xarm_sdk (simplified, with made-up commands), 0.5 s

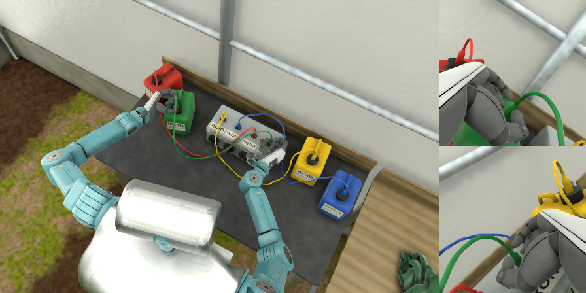R 645 -27 962, 79 55 -28, 57 -82 0, 10, tips 18 29 106, 18 65 108, 7 43 74. L 579 345 1000, 56 -77 -29, -81 -59 0, 10, tips 17 -29 106, 18 -65 108, 6 -43 74. Base. Camera -94 -188 2305, 40 21 -89, 50 -86 3
right.set_servo_cartesian([645.3, -27.4, 962.2, 179.1, -73.7, 35.6])
right.set_gripper_position(88)
right.move_thumb(17.7, 29.0, 106.4)
right.move_index(17.7, 64.8, 107.8)
right.move_middle(6.7, 43.0, 73.9)
left.set_servo_cartesian([578.8, 345.1, 1000.2, -179.8, -73.4, -54.1])
left.set_gripper_position(89)
left.move_thumb(17.2, -29.1, 106.1)
left.move_index(17.7, -65.2, 107.6)
left.move_middle(5.7, -43.1, 74.4)
base.move(0.0, 0.0, 0.0)

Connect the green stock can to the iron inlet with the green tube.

right.set_servo_cartesian([645.8, -28.0, 963.5, 179.7, -75.0, 35.0])
right.set_gripper_position(32)
right.move_thumb(17.7, 33.0, 106.4)
right.move_index(17.7, 59.7, 107.8)
right.move_middle(6.7, 43.1, 74.1)
left.set_servo_cartesian([577.8, 345.5, 1003.1, -180.2, -74.8, -53.8])
left.set_gripper_position(35)
left.move_thumb(17.2, -33.1, 106.1)
left.move_index(17.7, -60.2, 107.6)
left.move_middle(5.7, -43.3, 74.7)
